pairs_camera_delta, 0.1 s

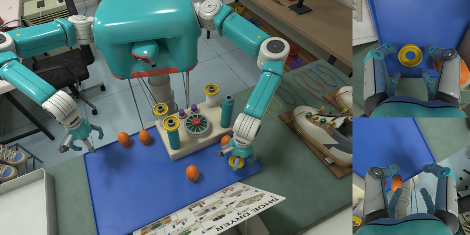R -322 94 807, 10 60 79, -54 -64 55, 66, tips 0 -40 123, 40 0 123, 0 40 123, -39 0 123. L 238 155 841, 9 60 80, -93 -23 27, 78, tips 0 46 123, 45 0 123, 0 -45 123, -45 0 123. Base. Camera 1631, -9 -60 -80

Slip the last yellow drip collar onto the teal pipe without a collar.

R: position x=+0 y=+0 z=+0 grip=+1 thumb thumb_x=+0 thumb_y=+0 thumb_z=+0 index index_x=+0 index_y=+0 index_z=+0 middle middle_x=+0 middle_y=+0 middle_z=+0 ring ring_x=+0 ring_y=+0 ring_z=+0 | L: position x=+2 y=+9 z=+9 rotation rx=+0.3 ry=+0.0 rz=-0.7 grip=-8 thumb thumb_x=+0 thumb_y=-5 thumb_z=+0 index index_x=-4 index_y=+0 index_z=+0 middle middle_x=+0 middle_y=+5 middle_z=+0 ring ring_x=+5 ring_y=+0 ring_z=+0 | base forward=+0 left=+0 turn_left=+0.0
